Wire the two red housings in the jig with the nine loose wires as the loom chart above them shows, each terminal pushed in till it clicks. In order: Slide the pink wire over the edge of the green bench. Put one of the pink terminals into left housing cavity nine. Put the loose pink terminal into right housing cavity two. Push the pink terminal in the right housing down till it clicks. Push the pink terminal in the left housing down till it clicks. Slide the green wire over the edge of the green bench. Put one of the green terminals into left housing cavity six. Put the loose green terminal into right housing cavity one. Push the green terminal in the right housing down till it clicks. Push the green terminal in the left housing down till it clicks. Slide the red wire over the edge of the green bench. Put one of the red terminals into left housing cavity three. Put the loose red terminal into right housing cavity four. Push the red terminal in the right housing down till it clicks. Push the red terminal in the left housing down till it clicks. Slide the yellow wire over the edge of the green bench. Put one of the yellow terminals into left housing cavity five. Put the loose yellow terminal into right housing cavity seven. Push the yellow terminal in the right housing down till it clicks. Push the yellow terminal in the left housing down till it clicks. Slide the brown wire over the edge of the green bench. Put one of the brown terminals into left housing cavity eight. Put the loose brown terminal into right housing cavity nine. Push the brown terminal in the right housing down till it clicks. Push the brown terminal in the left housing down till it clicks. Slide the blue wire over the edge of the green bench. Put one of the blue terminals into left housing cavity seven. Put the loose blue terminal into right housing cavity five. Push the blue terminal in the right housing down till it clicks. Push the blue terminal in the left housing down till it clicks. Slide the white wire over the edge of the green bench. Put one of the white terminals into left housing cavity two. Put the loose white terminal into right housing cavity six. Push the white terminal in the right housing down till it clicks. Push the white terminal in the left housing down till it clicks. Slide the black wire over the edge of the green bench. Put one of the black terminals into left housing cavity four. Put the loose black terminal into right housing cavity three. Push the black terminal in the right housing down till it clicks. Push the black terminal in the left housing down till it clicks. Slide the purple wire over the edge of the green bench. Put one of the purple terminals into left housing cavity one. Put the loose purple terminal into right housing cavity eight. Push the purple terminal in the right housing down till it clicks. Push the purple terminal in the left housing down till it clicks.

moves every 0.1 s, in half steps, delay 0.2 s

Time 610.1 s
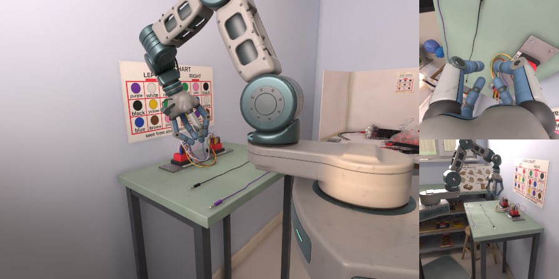C512 R490538429541590512466503594036t500472657i526500657m500527657r474500657e508446381

R546542445502522493500
R533534456500516494500
R520522473500510496500
R510510488
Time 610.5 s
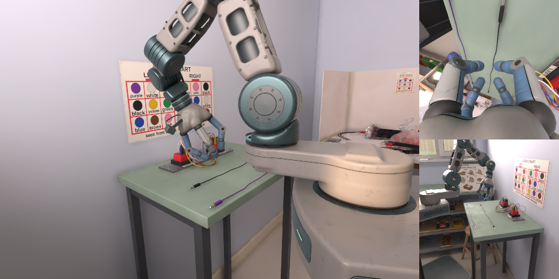C512 R501547416549587506485501599036t500473658i527500658m500527657r473500657e509445378

hold
hold
hold
hold
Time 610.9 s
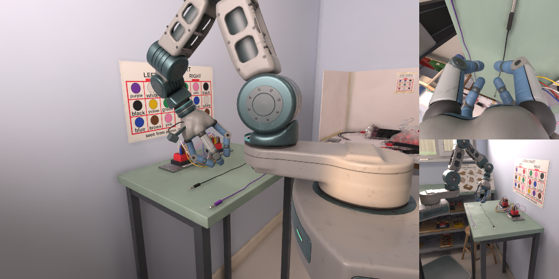C512 R503549413551586505488501599036t500473658i527500658m500527657r473500657e509445378

R499518503
R499536503
R499542503
R500536500
R500528500
